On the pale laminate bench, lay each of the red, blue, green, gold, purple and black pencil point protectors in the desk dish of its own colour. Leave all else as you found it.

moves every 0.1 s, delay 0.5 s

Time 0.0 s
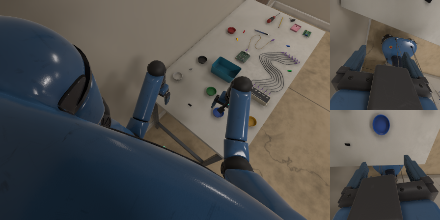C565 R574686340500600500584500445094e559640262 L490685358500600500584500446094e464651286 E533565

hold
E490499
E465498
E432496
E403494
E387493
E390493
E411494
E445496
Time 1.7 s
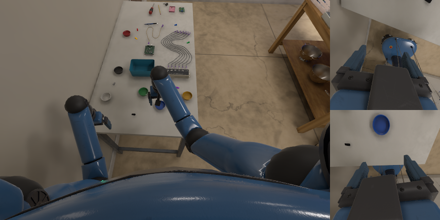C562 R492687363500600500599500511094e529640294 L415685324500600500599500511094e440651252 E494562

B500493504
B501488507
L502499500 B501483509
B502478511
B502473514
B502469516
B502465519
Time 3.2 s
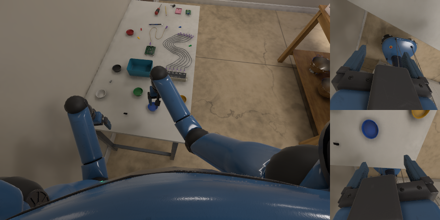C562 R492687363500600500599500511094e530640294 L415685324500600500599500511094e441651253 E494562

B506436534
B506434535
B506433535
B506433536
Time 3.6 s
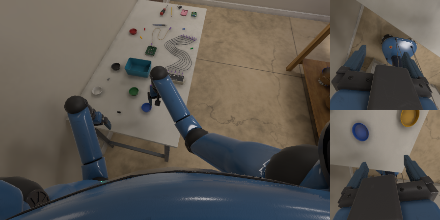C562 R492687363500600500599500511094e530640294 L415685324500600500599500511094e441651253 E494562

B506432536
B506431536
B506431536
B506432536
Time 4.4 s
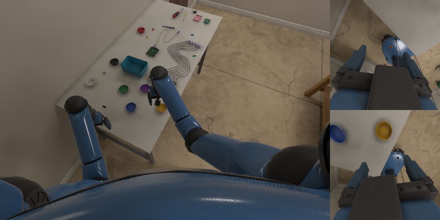C562 R492687363500600500599500511094e530640294 L415685324500600500599500511094e440651253 E494562

B505440532
B505442530
B505445528
B504449527
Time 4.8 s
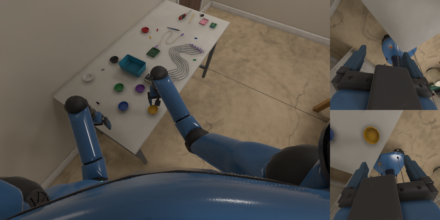C562 R492687363500600500599500511094e529640294 L415685324500600500599500511094e440651253 E494562

B503453526
B503456524
B504459521
B503464519
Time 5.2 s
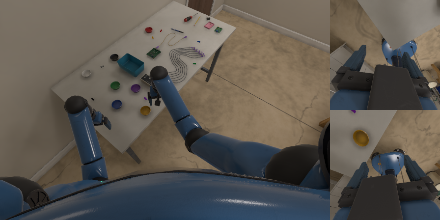C562 R491687363500600500599500511094e529640294 L415685324500600500599500511094e440651253 E494562

B502469517
B502473514
B502477512
B501482510
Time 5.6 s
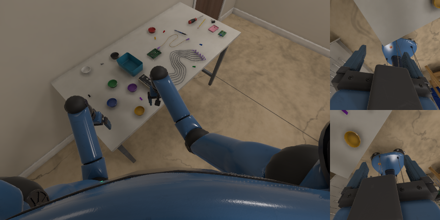C562 R492687363500600500599500511094e529640294 L415685324500600500599500511094e440651253 E494562

B500487507
B500492504
hold
B502499500
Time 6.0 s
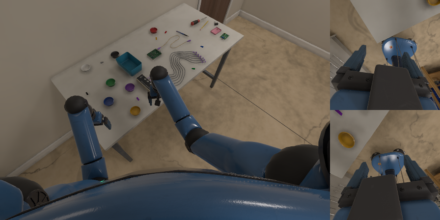C562 R491687363500600500599500511094e529640294 L415685324500600500599500511094e440651252 E494562

B504499500
B506498500
B509498499
B512497499
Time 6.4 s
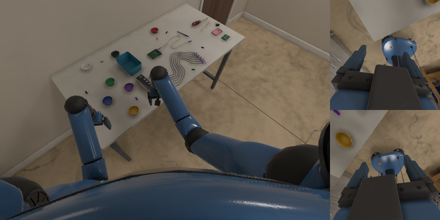C562 R491687363500600500599500511094e529640294 L415685324500600500599500511094e440651252 E494562

B514495499
B516494499
B518494500
B520494500
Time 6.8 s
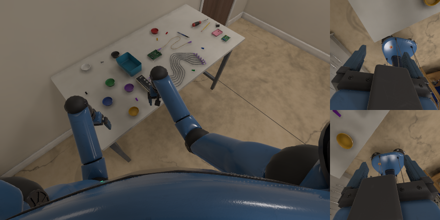C562 R492687363500600500599500511094e530640294 L415685324500600500599500511094e441651253 E494562

B523493499
B525493499
B527492499
B529491498
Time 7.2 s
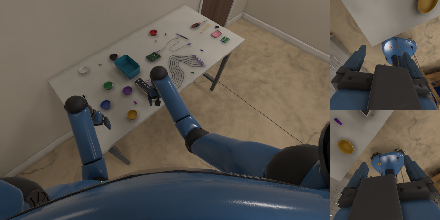C562 R492687363500600500599500511094e529640294 L415685324500600500599500511094e440651253 E494562

B530490498
B531490499
B533490499
B535490499
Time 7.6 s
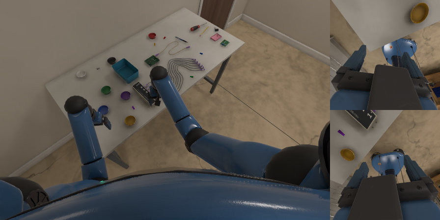C562 R492687363500600500599500511094e530640294 L415685324500600500599500511094e441651253 E494562

B535489499
B536489498
B537488498
B538488499
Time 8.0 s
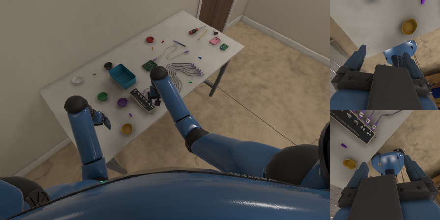C562 R492687363500600500599500511094e529640294 L415685324500600500599500511094e440651253 E494562

B538488499
B538488498
B538488498
B538489499
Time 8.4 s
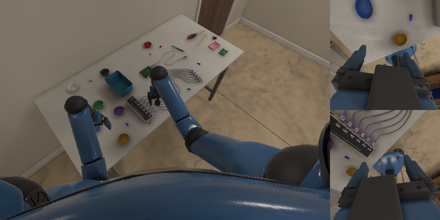C562 R492687363500600500599500511094e530640294 L415685324500600500599500511094e441651252 E494562

B538489499
B537488498
B537488498
B536489499
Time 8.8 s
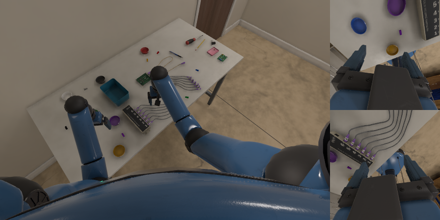C562 R492687363500600500599500511094e529640294 L415685324500600500599500511094e440651252 E494562

B535489499
B533490498
B532490498
B531490499
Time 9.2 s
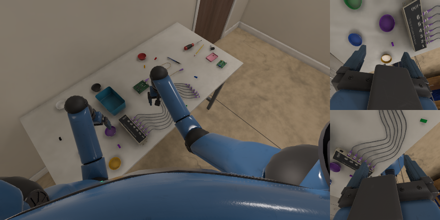C562 R492687363500600500599500511094e530640294 L415685324500600500599500511094e441651252 E494562

R500499499 B530491499
B528492499
B525492499
B523492499
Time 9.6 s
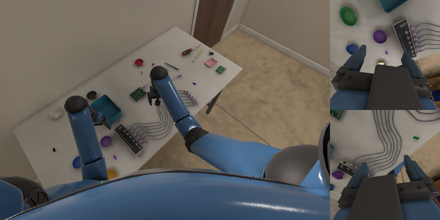C562 R492687363500600500599500511094e529640294 L415685324500600500599500511094e440651252 E494562

B522493499
B520494499
B517495499
B515496499
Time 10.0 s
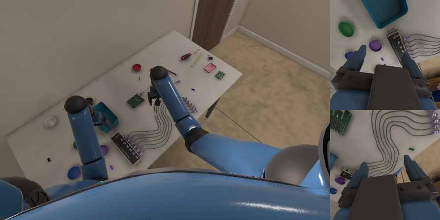C562 R492687363500600500599500511094e529640293 L415685324500600500599500511094e440651252 E494562

B512496500
B510497500
B507498500
B505499500
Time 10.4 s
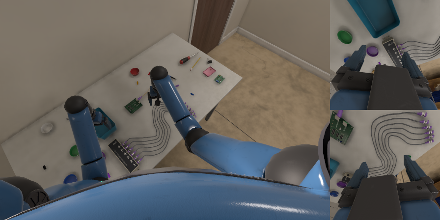C562 R492687363500600500599500511094e529640293 L415685324500600500599500511094e440651252 E494562

hold
hold
hold
R512498499501502500460 L512500500501498500460
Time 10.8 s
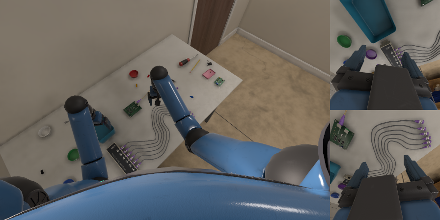C562 R492687363500600500599500511094e529640293 L415685324500600500599500511094e440651252 E494562

R525498500501504500460 L525501502503495501460
R536498500501507500460 L536501504504493501460
R543496500502509499500 L543500505504491500500
R548496499503510499460 L548501504502489499500
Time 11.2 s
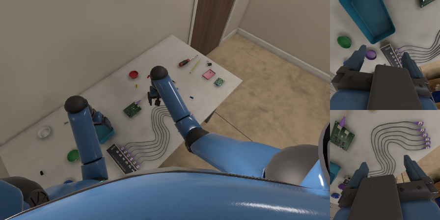C562 R492687363500600500599500511094e530640294 L415685324500600500599500511094e440651252 E494562

R550496499503512499460 L549501505501487498460
R549496500503513499469 L549502505500486497469
R549496500503514499500 L549502505499485497500
R549496500503514499500 L550501506499485498500
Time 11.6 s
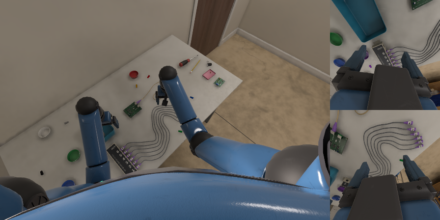C562 R506686363500600502600500501076e536643290 L430686326498600505598501521078e443652248 E494562

R550496500504514499500 L551501506499484498500
R550496500504515500500 L551502505499484498500
R550496500504515500500 L550501505499484499500
R550495500504514500500 L550501505498484499500
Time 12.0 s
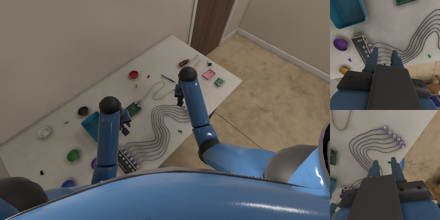C562 R528684363502600507598499481030e544647284 L452687328500600505591498542033e444652249 E494562

R550496499504514500500 L550501506498484499500
R550496499504513500500 L550501506499484499500
R549496500504512500500 L549501505499485499500
R546496500503510500500 L550501505499486500500
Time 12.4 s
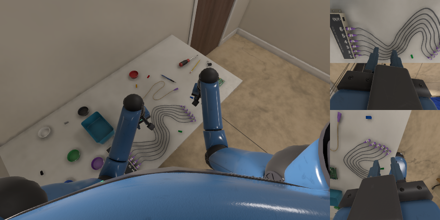C562 R551682363504599512591501460030e550648280 L474687330500600503578498562033e448651256 E494562

R542496500502508501500 L549501506499487500500
R534497500502506500500 L547501505499489499500
R524498500501505500500 L542501504500491499500
R512498500 L533500504500493499500
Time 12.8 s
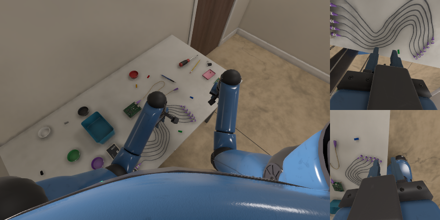C562 R573680363506598517581505442030e556649279 L496688332500600501561499579033e457648265 E494562

L524500503500495499500
L512500501
hold
L500499500
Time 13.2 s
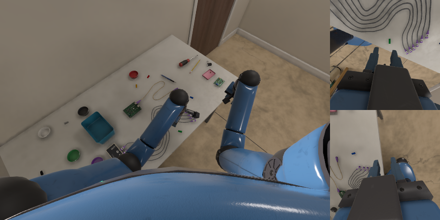C562 R588679363506598519575508434030e559648280 L516689335500600500546500589033e467643273 E494562

L500499500500500500500
L500500500
R500504500e500504499 L500504500e500504500
R500510500e500511499 L500510500e500511500
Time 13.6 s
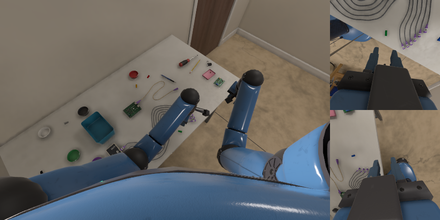C562 R589679363507598519575508434030e560648281 L523689335500600500542500591033e472641275 E494562

R500517500e500518499 L500517500e500518500
R500522500e499521498 L500522500e500521499
R500527500e499522497 L500526500e499521499
R500524500e499521498 L500524500e500521499
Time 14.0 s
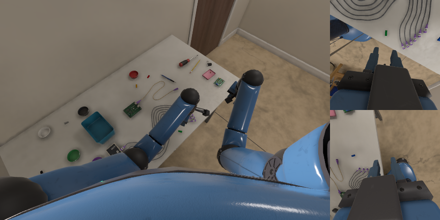C562 R589679363507598519575508434030e560648281 L523689336500600500542500591033e472641276 E494562

R500519500e500521499 L500520500e500521500
R500519500e500521499 L500519500e500521500
R500519500e500521499 L500519499e500521500
R500521500e500521499 L500521499e500521499
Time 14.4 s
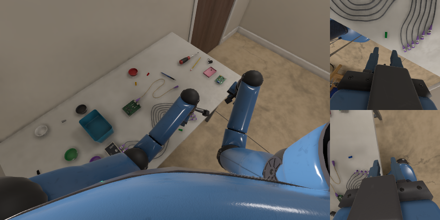C562 R589681363507598519575508434030e560648280 L523691336500600500542500591033e472641275 E494562

R500520500e500521499 L500521500e500521500
R500519500e500521499 L499520500e500521500
R500517500e500520500 L500518500e500520500
R500513500e500520501 L500513500e501519500
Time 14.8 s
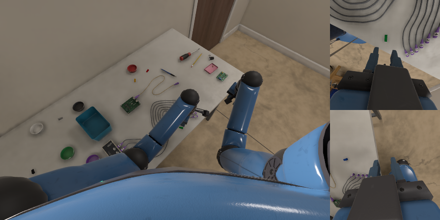C562 R589681363507598519575508434030e560648280 L523690336500600500542500591033e472641276 E494562

R500507500e500512500 L500506500e501512500
hold
hold
hold
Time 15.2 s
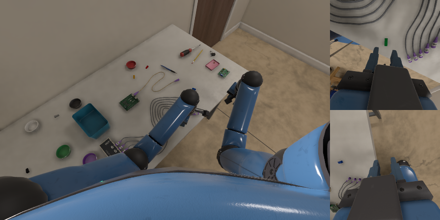C562 R589680363507598519575508434030e560648280 L523690335500600500542500591033e472641275 E494562

R500500499500500500500
hold
L500509501
L500520502
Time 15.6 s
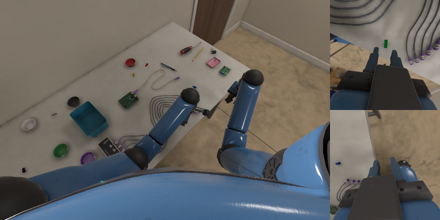C562 R589679363507598519575508434030e560648281 L523689336500600500542500591033e472641276 E494562

L499523502
L500519501501501500500
L500514500
L500509500500500500500
L500505500
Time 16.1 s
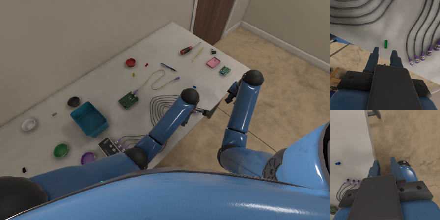C562 R589679363507598519575508434030e560648281 L523692336500600500542500591033e472641276 E494562

L500501500
hold
hold
L500500500500500500467
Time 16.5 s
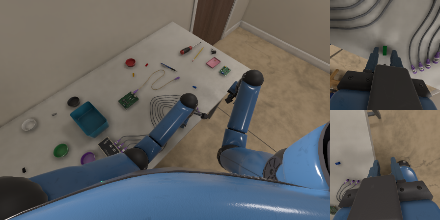C562 R589679363507598519575508434030e560648281 L523700336500600500543500590033e472641276 E494562

hold
hold
hold
hold
hold
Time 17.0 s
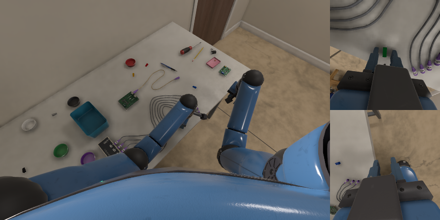C562 R589679363507598519575508434030e560648281 L523700336500600500543500590033e472641276 E494562

L500497500
L500490500
L497483499
L487477496501500499500
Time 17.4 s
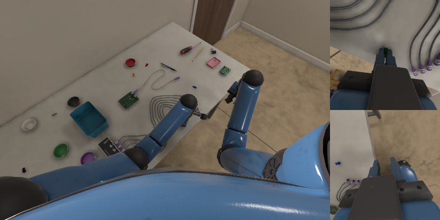C562 R589679363507598519575508434030e560648281 L523700336500600500543500590009e472641276 E494562

L475474494503501499500
L463476491504501498500
L455479489505501497500
L452482488506502498500
L451485488506502499500
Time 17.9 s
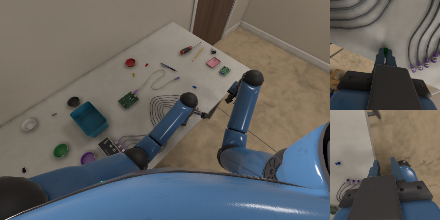C562 R589679363507598519575508434030e560648280 L522695336500600500543500590009e469642274 E494562

R500500500 L449487488504501500500
L448489488503501501500
L448492488503502503500
L448494487503502504500
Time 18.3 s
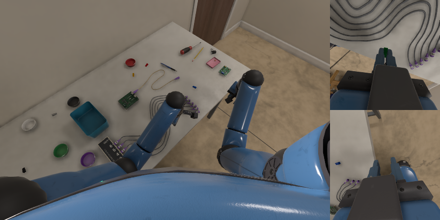C562 R589679363507598519575508434030e560648281 L505684332505600508544491589009e457649263 E494562

L447496487502501504500
L447498487501501504500
L447499487501502504500
L447500487501502504500
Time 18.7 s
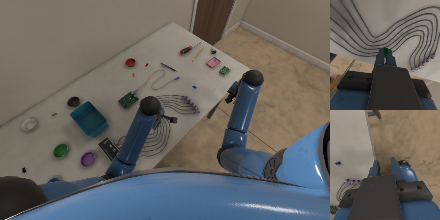C562 R589679363507598519575508434030e560648281 L483679327505599514547485587009e447652250 E494562

L446501487501501505500
L446501488500501506500
L446500488499502505500
L446501487499502505500
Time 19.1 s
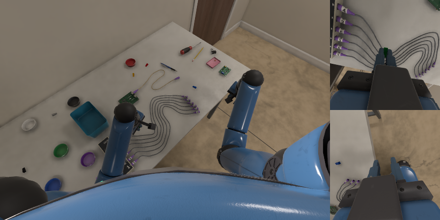C562 R589679363507598519575508434030e560648281 L460677321501599517550485585009e443652239 E494562

L446502487499501505500
L447503487498501505500
L447505487497502504500
L446506488497502503500
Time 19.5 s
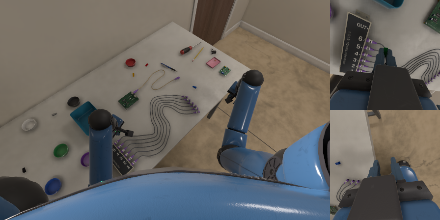C562 R589679363507598519575508434030e560648281 L437677315496598518553487584009e445651232 E494562

L447508488496501502500
L448510487496501501500
L448511487495501500500
L449512488495501499500
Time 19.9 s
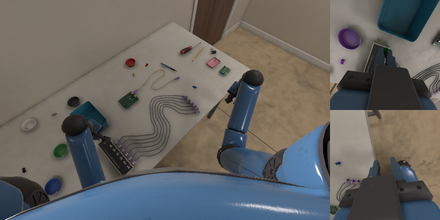C562 R589679363507598519575508434030e560648281 L413678309490598516556492583009e448651233 E494562

L453512488496501498500
L458511489497501498500
L467509492497501499500
L477506495
